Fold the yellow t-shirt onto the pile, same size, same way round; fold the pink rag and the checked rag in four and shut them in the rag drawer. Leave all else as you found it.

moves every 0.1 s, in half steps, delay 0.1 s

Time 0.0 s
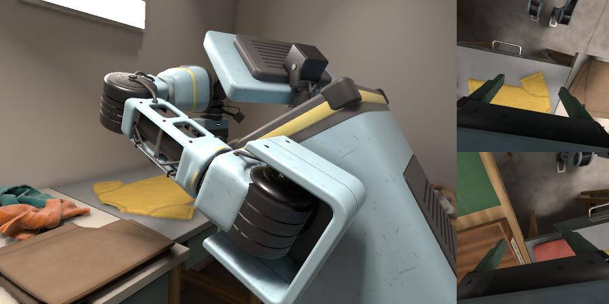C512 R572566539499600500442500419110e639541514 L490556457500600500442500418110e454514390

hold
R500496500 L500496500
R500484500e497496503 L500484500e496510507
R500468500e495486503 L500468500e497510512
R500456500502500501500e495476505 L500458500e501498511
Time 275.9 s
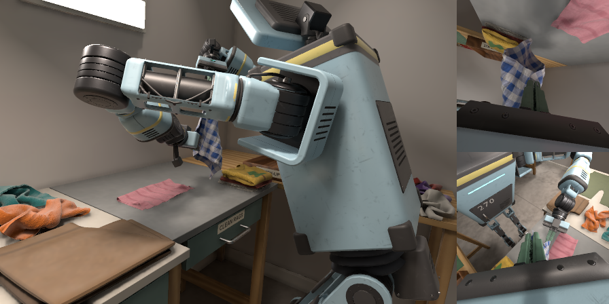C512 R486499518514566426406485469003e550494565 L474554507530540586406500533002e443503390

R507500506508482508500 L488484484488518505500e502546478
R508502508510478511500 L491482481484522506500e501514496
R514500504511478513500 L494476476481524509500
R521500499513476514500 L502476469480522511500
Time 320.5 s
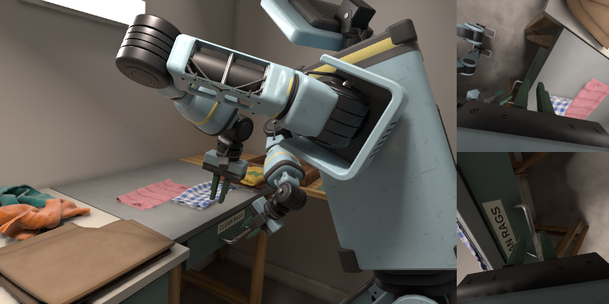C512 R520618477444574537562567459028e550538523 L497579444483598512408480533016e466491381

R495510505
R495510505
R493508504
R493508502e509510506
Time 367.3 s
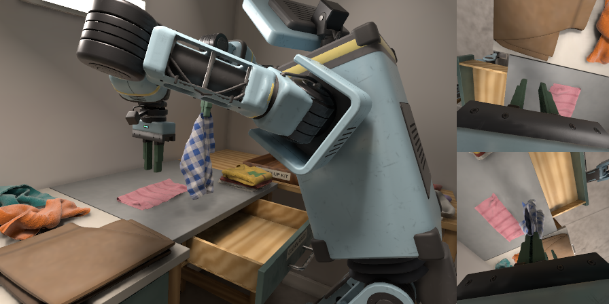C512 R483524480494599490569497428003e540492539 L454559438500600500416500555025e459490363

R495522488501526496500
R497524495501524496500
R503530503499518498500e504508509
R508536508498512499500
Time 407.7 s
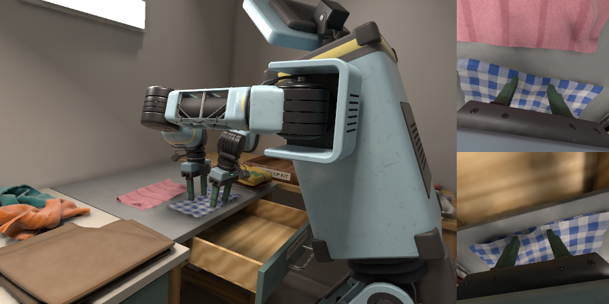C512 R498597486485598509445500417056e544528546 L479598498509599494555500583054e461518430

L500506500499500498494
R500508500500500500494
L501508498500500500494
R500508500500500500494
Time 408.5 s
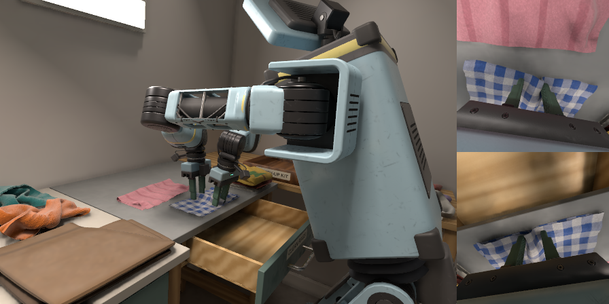C512 R497597486485598510445500417032e544528546 L480598498509599494555500583031e461518430

L501506498499500498496
R499508502500500500497
R499508502500500500490 L499508498500500500500
hold
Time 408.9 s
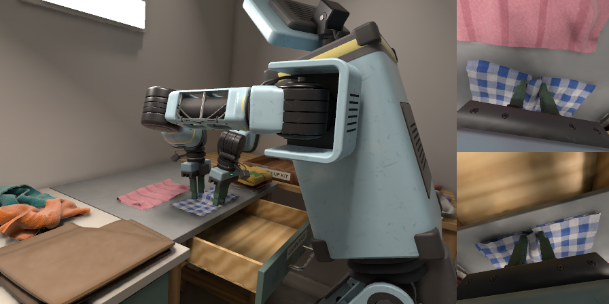C512 R497597486485598509445500417018e545528546 L480598498510599494555500583026e462518430

R502506501500500500509
hold
hold
R499508502
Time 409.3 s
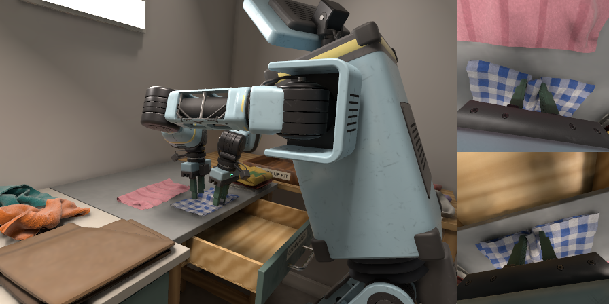C512 R497597485485598509445499417026e545528546 L480598498510599494555500583026e461518430

hold
hold
hold
hold
L501510498
hold
L501508498
hold
hold
hold
R499506502
hold
R499508502
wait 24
R499506502500502500493 L499508498498500499493
hold
R500508500500500500493 L501508498499500498493
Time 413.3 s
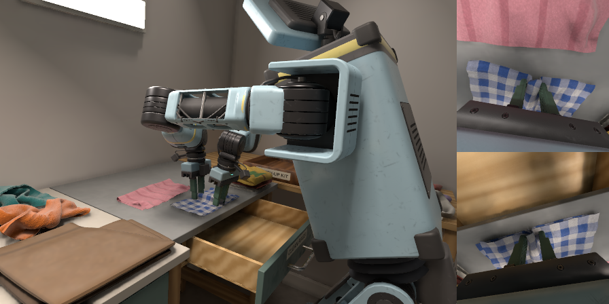C512 R497597486485598509444499417019e545528546 L480598498509599494555500583023e462518430

L501508498501500498493
R500508500501500498496 L501510498500500500494
L500508500498500499495
R499508502500500500497
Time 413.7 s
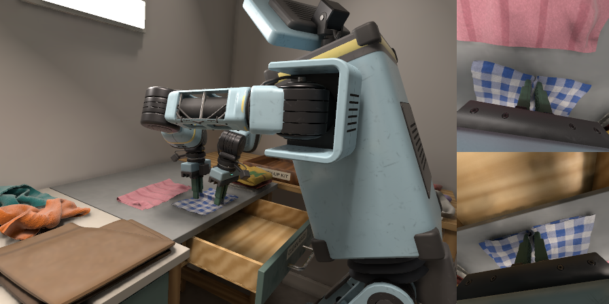C512 R497597485485598510444500417008e544528546 L480598498510599494555500583010e461518429

L501508498500500500497
hold
hold
R502508501500500500497
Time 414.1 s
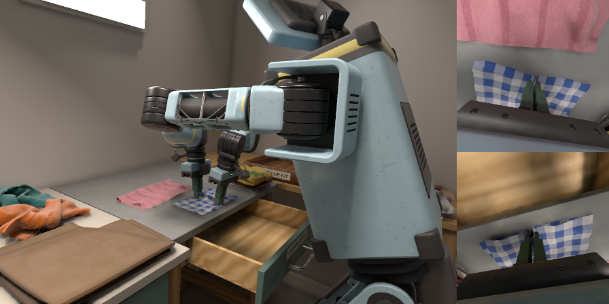C512 R497597485485598510444500417005e544528546 L480598498510599494555500583003e461518429

hold
L498508499498500499504
R499508502501500498504
hold
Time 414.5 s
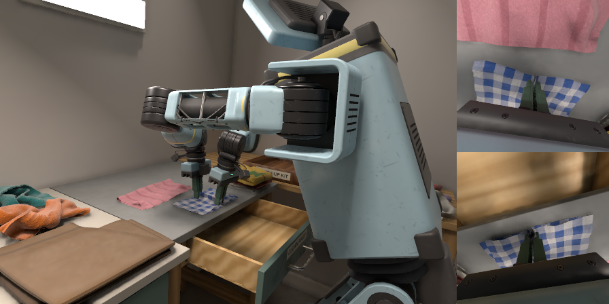C512 R497597485485598510444499417005e545528546 L480598498510599494555500583003e462518430

hold
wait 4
R502500501 L500502500
R502494501 L500494500
R499484502 L498486499
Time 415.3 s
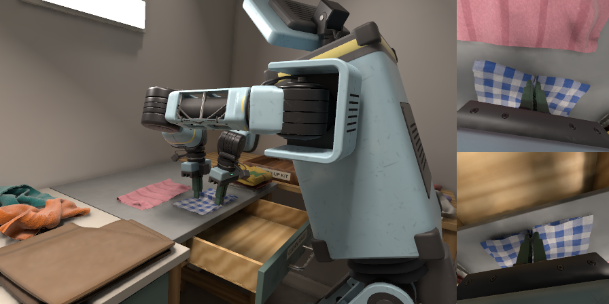C512 R498597486485598510444500417005e544528546 L480597498510599493555500583003e462518430

R500476500 L498476499
R500472500 L500472500
R500470500 L500470500
R500468500 L500468500
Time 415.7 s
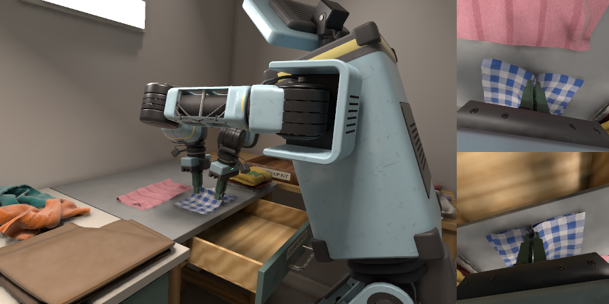C512 R497592486485598510444500417005e544526546 L479592498510599493555500583003e461516429

R500468500 L500468500
R500466500 L500466500
R500464500 L500464500e499476498
R500464500 L500464500e499474498
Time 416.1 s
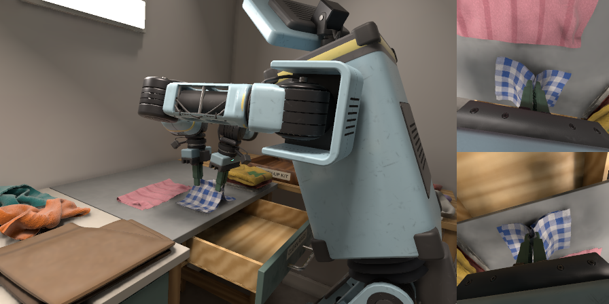C512 R497584486485598510444500417005e544522547 L479585498510599493555500583003e460513428

R500464500e498472501 L500464500
R500466500 L500466500
R498466499 L500466500
R500468500 L500468500
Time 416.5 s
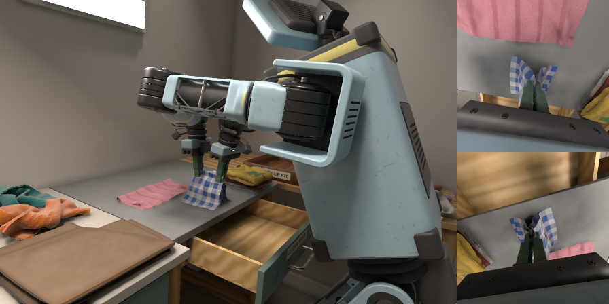C512 R497576486485598510444500417005e544517548 L479577498510599493555500583003e460507427

R500468500 L500468500
R500472500 L500472500
R500476500 L500476500
R500480500 L500480500
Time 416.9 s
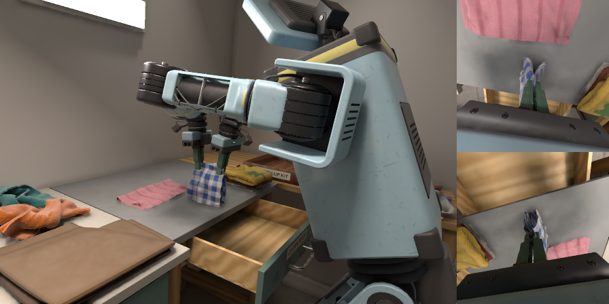C512 R497570486486598510444500417005e544514548 L479570498510599493555500583003e460504427

R500484500 L500484500
L500492500
hold
hold
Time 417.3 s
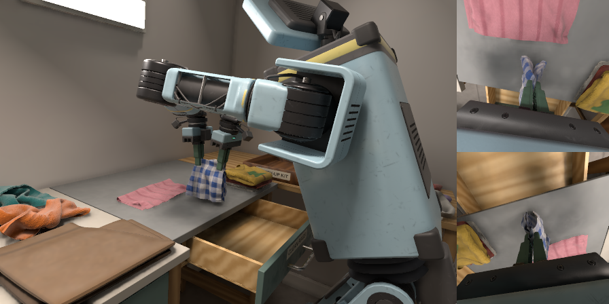C512 R498567486486598510444500417005e544512548 L479568498510599493555500583003e460503426

R500500500
hold
hold
hold
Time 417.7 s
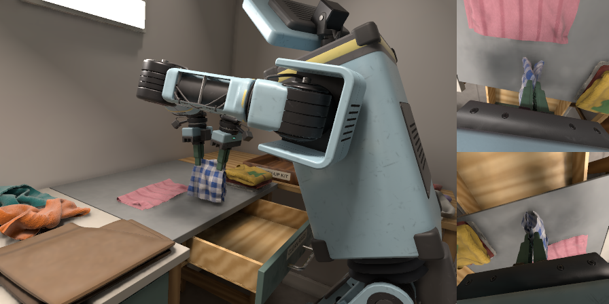C512 R498567486486598510444500417005e544512548 L479568498510599493555500583003e460503426

hold
hold
hold
hold
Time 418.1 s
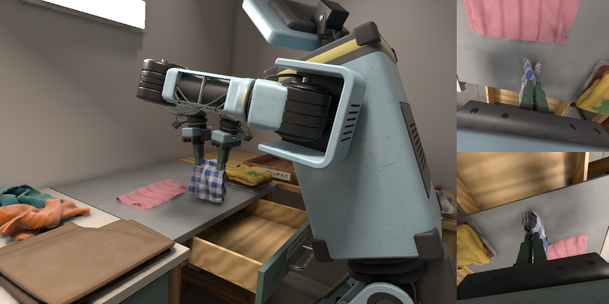C512 R498567486486598510444500417005e544512548 L479568498510599493555500583003e460503426

hold
hold
hold
hold
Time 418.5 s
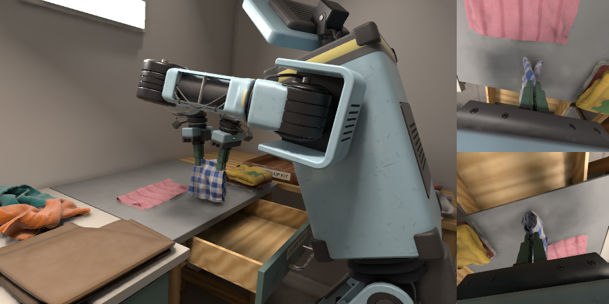C512 R498567486486598510444500417005e544512548 L479568498510599493555500583003e460503426

hold
hold
hold
hold
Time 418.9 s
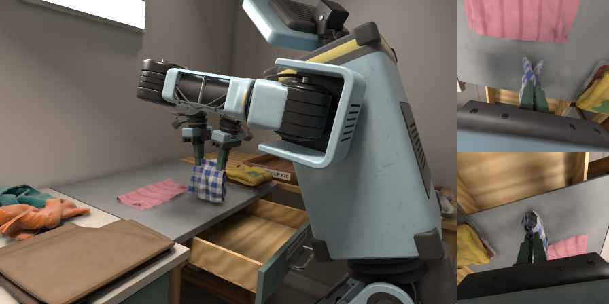C512 R498567486486598510444500417005e544512548 L479568498510599493555500583003e460503426

hold
hold
hold
hold
hold
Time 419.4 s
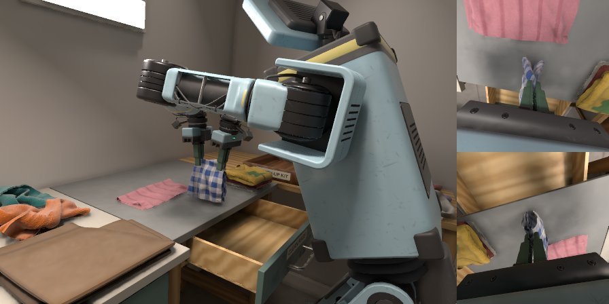C512 R498567486486598510444500417005e544512548 L479568498510599493555500583003e460503426

hold
R500500500500498500500 L499500502
R504498507500492500500 L499498504500494500500
R507496514500486500500 L498496508501486498500
R507494519500482500500 L497494510502480499500e501492502
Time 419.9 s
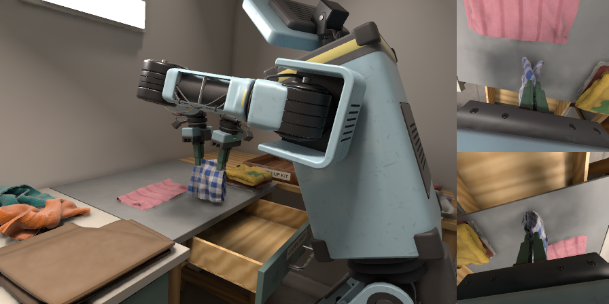C512 R498567486485598510446500416005e545512548 L479568498510599493554500584003e460503427

R507496520500480500500 L498496508502480501500
R507496520500478500500 L498494508502480501500
R506496522500478500500 L498496508500478500500
R506496524502478501500 L498494508500478500500
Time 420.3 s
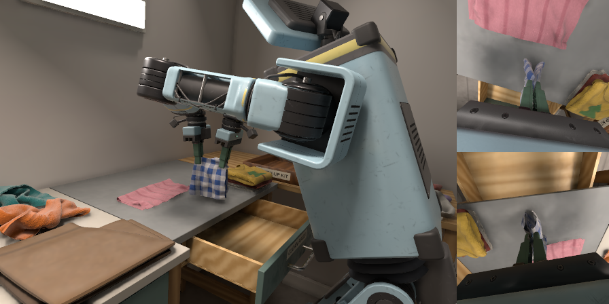C512 R499566490484598507459500409005e549511553 L479567500511599496541499591003e460502427

R508496523502478499500 L500496508502478501500
R508496523502478499500 L500496506502476499500
R506496522502476499500 L498496506502476499500
R506496524502476499500e522490518 L500496506502476501500
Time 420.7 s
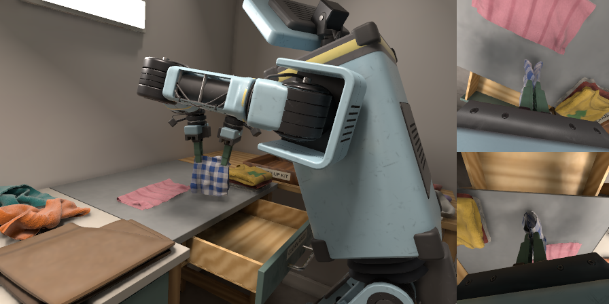C512 R500565496483598506475502403005e553511557 L479566501512599499525498597003e460502426

R506496524502476499500 L500496506502476501500
R506496524502476501500 L501496504502476501500e499492496
R504498524502474501500 L501496504502476499500
R504498524502474499500 L503496505502474501500
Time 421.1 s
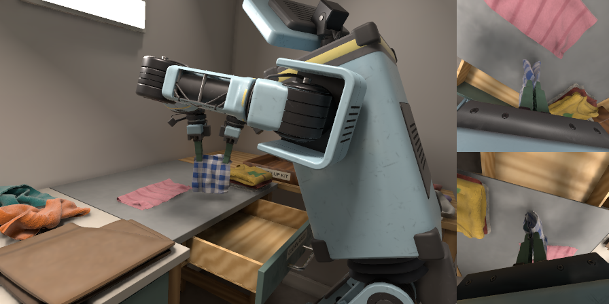C512 R501564501482598505493503400005e558509561 L479565502512599503507497600003e460501426

R503498526502474499500 L503498505504474501500
R504498524504474501500 L503498505504474501500e500486494
R504500524504474501500 L503500503502474499500
R502500523504472501500 L506498502504472501500
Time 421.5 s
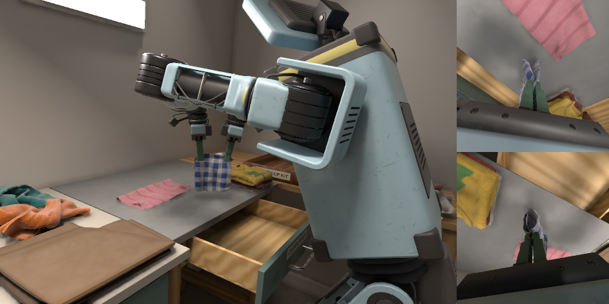C512 R502564506482598503512506401005e562509564 L480564503511599507488494599003e460499425

R502500525504472501500 L506500502504470501500
R502500525504470501500 L506500502504468501500
R502500525504466501500 L508502500504468501500
R500502525506464502500 L510500501503466503500
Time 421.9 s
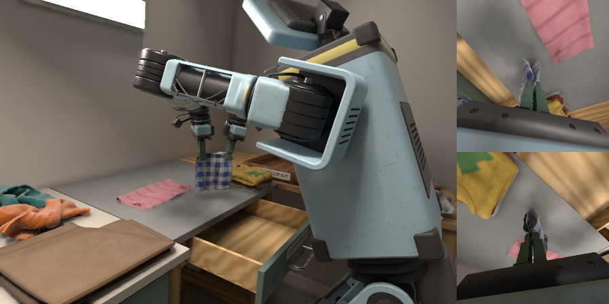C512 R502564511480598502533509406005e567510567 L481564504509599512466491594003e459498423

R497502526505464503500e520494510 L510500501503464503500
R498502524505464503500 L511502499503464503500e504484501
R498500524505464503500 L512502501505464503500e506478502
R496502522505466503500 L514502502505466503500
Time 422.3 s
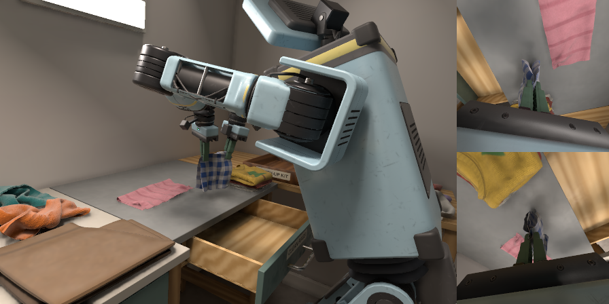C512 R502564517478598500557513419005e572509569 L484565504503599517443488581003e460495423

R496504522505468505500 L512504501505468503500
R495504519505472505500 L510502503505470505500
R496504515505474505500 L512502503505474505500
R498504514505478505500 L512504503505480505500
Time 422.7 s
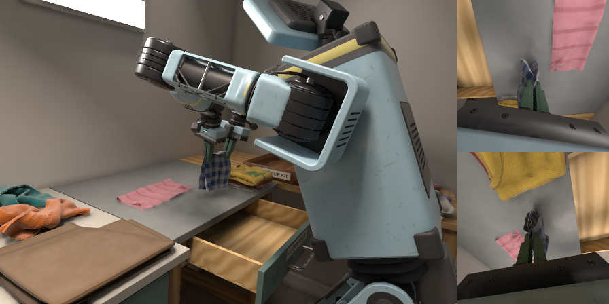C512 R501565521475597498574518435005e576510571 L486565505495598521426483565003e461492424

R499504512504484507500 L510504503505484505500
R502504507506490508500 L506504502504490507500
R505508503506496508500 L506508502504494507500
R511514497506498508500 L511514497506498508500
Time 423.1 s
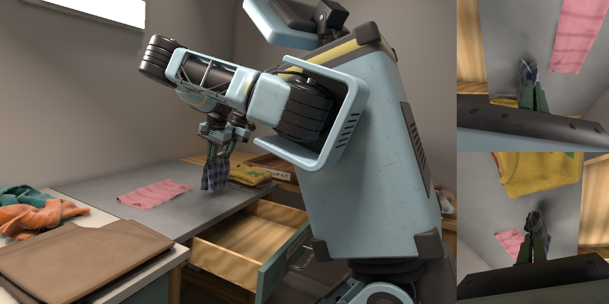C512 R501566524470596498580524446005e579511572 L488566505488597523419477555003e463490426

R517520492506500510500 L519522493506500510500e508492510
R522526487506500510500 L524526488506500510500
R526528486506500508500 L526526486506500510500
R524524488505500505500 L524524486
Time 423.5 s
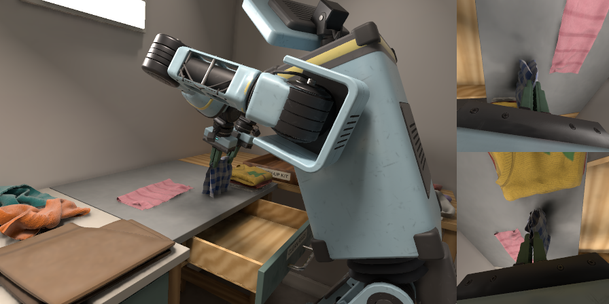C512 R504570522464593502579532447005e582514573 L492570504481594527421469553003e464490429

R522524487 L520526487
R520524487 L520524487
R520522487 L520522487
R520520487 L520520487
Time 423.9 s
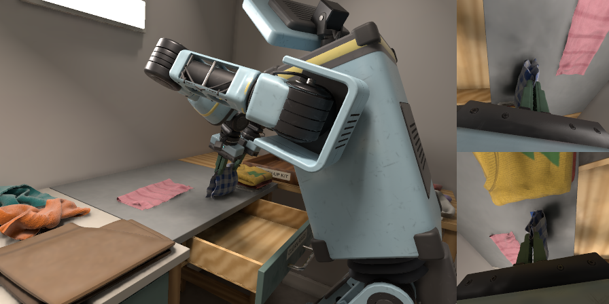C512 R509575520462592504578535448005e583517573 L497576501479594528422467552003e465492431

R520520487e504506501 L520520489
R520520489 L520520489
R520518489 L520518487
R520518489 L518518486
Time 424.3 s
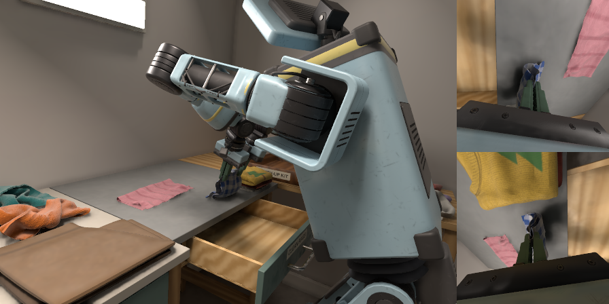C512 R513580517462592504578535448005e584519573 L501580498479594528422467552003e465494433

R518516488499500498500 L518516488499500498500
R518516488497500495500 L518516488
R518516488497500495500 L518516488497500495500e504506507
R518514488497500495500 L518514488497500495500
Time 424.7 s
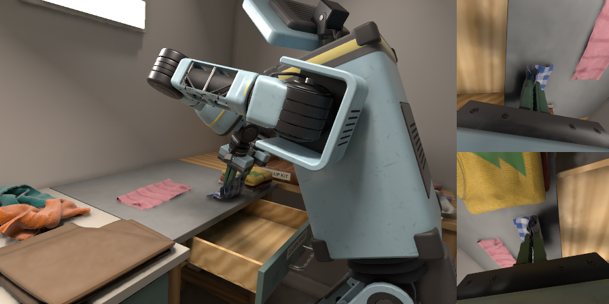C512 R517583514463593503579533447005e585521573 L505584496480594528421468553003e465497434

R518512488495500495500 L517512490495500495500
R518514488495500495500 L517514490495500495500
R515512492497500495500 L515512492498498493500
R510508494 L510508492
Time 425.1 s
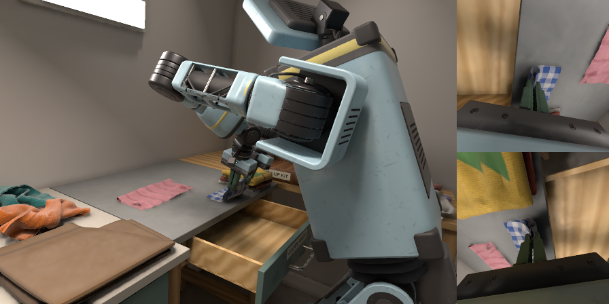C512 R521586512467594500580528446005e585523573 L509587494484595525420473554003e466498436

R503502497499500498500 L503502497499500498500
R500500500
hold
hold
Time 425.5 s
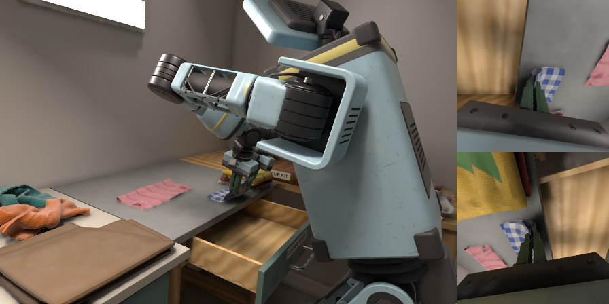C512 R522587511469595499580526446005e585524573 L510588493486596524419475554003e466499435

R504502499 L503502497499500502500
R509502496502498501500 L508504494
R514506493 L512508493499498502500
R515508492 L513508491
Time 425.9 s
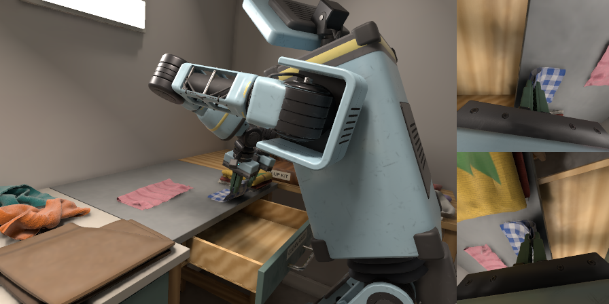C512 R523588511468595500580527447005e586524573 L511588492485596524420475554003e466500436

R517510492 L515510492
R517510490 L515512490
R517512490 L517514490
R517514490 L517514490
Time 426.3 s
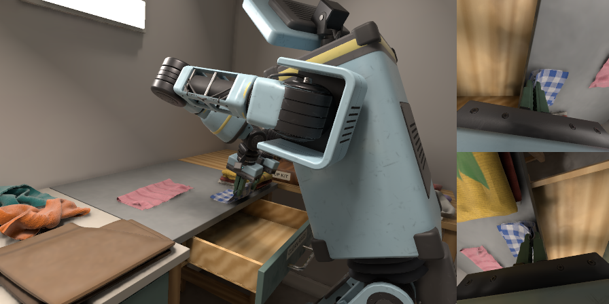C512 R526590509468595500580527447005e587526573 L514590490485596524419474553003e467502438

R517518490 L517516490
R517520490e499508498 L518518488
R519520491 L518522488
R520522489 L518524488
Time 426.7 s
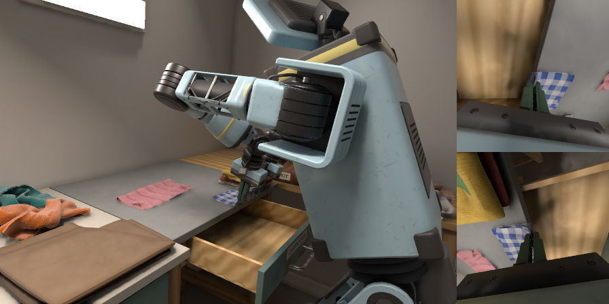C512 R530593507468595500580527447005e587529572 L518594488485596524419474553003e468505440

R519524491 L517524490
R517524490 L517524490e509518513
R517526492 L517526490502500501500e509518513
R517528492 L517528490e511522513
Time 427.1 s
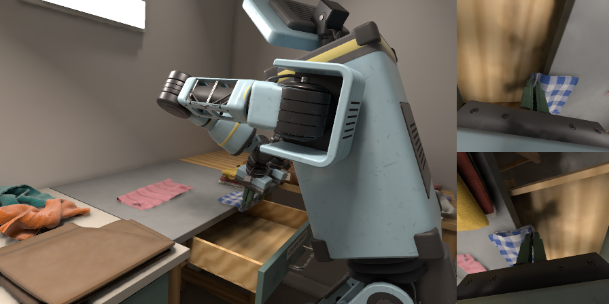C512 R534598505468595500580527447005e588532572 L521599486485596524419474553003e470509443

R517528492501500502500 L515528492501500502500
R515528492503500505500 L514528493503500505500
R515530492505500505500 L515530492504500507500
R514530493505500505500 L515530492504500507500
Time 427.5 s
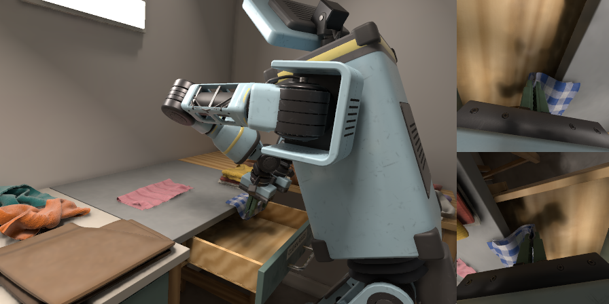C512 R537605503467594501580529447005e589538571 L525605484483595525420472553003e472514446

R514528493504500507500 L512530493504500507500
R514528493504500507500 L512528493505500505500
R514528493506500508500 L513526491504500507500
R515528492506500508500 L515526492506500508500e518542509
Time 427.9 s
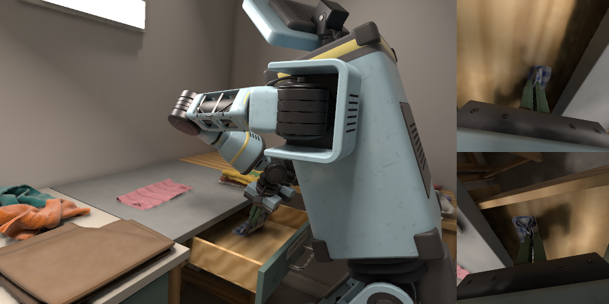C512 R540611501462592504578534448005e591544569 L528612483478593528421466552003e476521449

R514524493506500508500 L512526493506500510500e513554499
R514524493506500508500 L513526491504500507500e511560490
R512522493 L513522491505500505500e509552490
R515520492501500502500 L513520491e508544492
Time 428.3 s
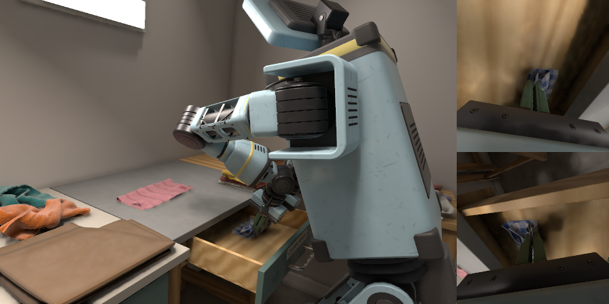C512 R543617500456590508576541450005e593550566 L531617481473591532424460550003e479532449

R515516492 L513516491e506536491
R515514492 L513514491e507532489
R514512493 L513512491e507530489
R514510493 L513510491e507530489
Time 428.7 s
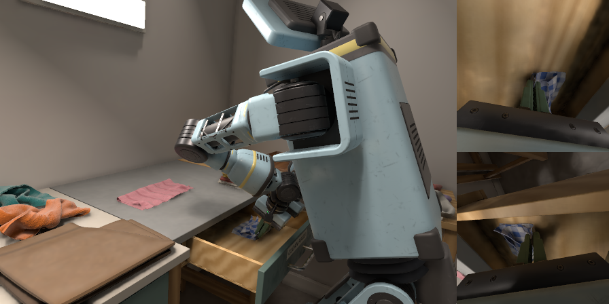C512 R546620498455589508575542450005e595553565 L534621479472590533424458550003e481540447

R512510493 L510510492
R510508494 L508508492
L505506495
hold
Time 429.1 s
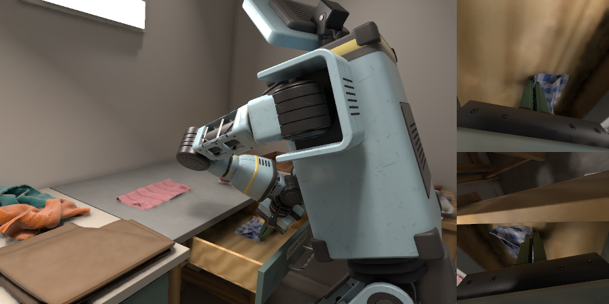C512 R549622496455589508575543450005e596555564 L536623478472590533424458550003e482544446

L501502498
hold
R500500500 L500500500
R498496501 L497496503498500499500
R493490504499500498500e486488505 L492492506497500497500
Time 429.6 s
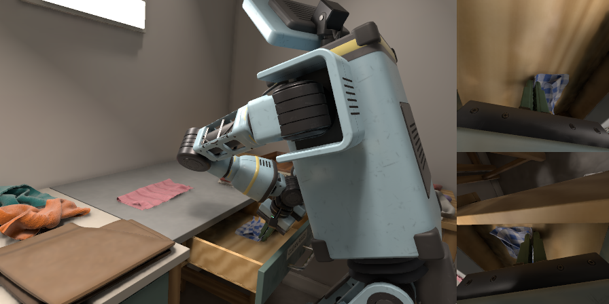C512 R549622496455589508575542450005e596555564 L536623477472590533424458550003e482545446

R488486507497500495500 L488486507
R483482508497500495500 L485482508497500495500
R483480508497500495500 L485480510497500495500
R483478510497500495500 L484478512495500495500
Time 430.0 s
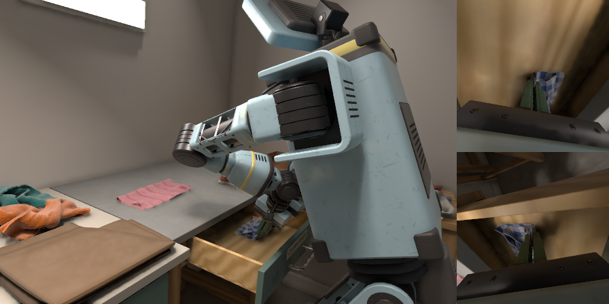C512 R546619498458591507577539449005e593552565 L534619479474592531423461551003e479542445

R482476512495500495500 L482478514495500495500
R480474513495500495500 L479474515497500495500
R480474513495500495500 L480474513497500495500
R480474513495500495500 L480474513496500493500
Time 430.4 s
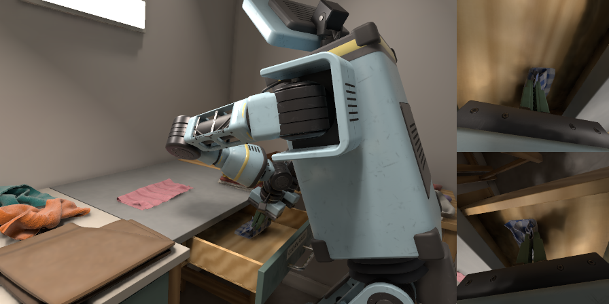C512 R542614500462592504578534448005e592547568 L530614482478593528422466552003e475537443

R482476514497500495500 L482476514496500493500
R482474514497500495500 L482474514497500495500e486470492
R482474514497500495500 L484474512497498497500
R484476512497500495500 L484474512497498497500
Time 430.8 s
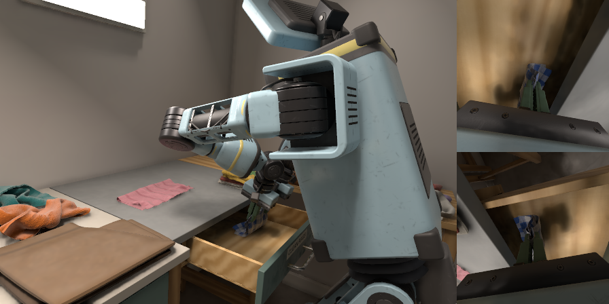C512 R538608503465594502579530447005e591541570 L526608485482595526420470553003e471531440

R487480509497500495500 L487478509497500495500
R488478507 L487480509
R490482506499500498500 L490482506499500498500
R493486504 L495486505
